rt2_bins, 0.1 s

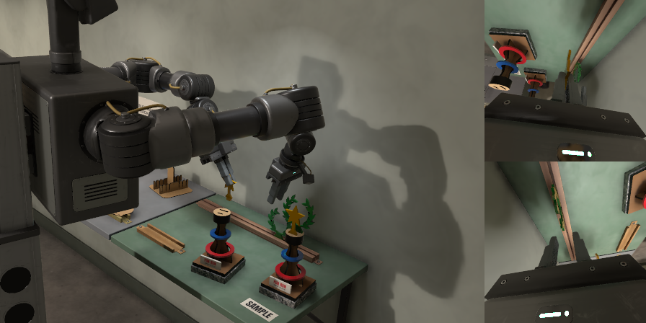R 610 -79 141, -6 29 -96, -98 -20 0, 29. L 515 17 177, 20 -47 -86, 96 26 8, 4. Base. Camera -345 -1138 817, 57 73 -37, 80 -59 6

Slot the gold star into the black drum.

0 129 128 127 128 128 128 188 116 115 137 129 125 131 255 128 128 128
